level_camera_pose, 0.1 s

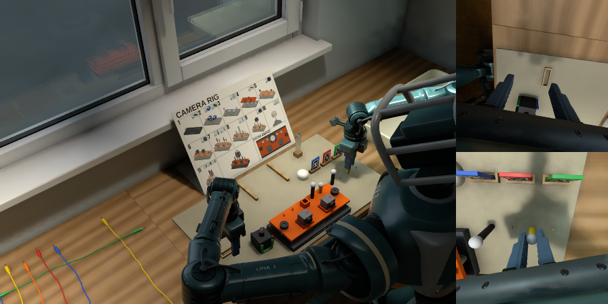R 354 1132 1222, 0 100 0, 61 0 79, 16. L -54 1072 853, 0 100 0, -53 0 85, 60. Base. Camera 1188, -3 65 76, 100 5 0
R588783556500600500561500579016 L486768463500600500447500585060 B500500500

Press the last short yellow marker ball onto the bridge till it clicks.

R588772555500600500558500582007
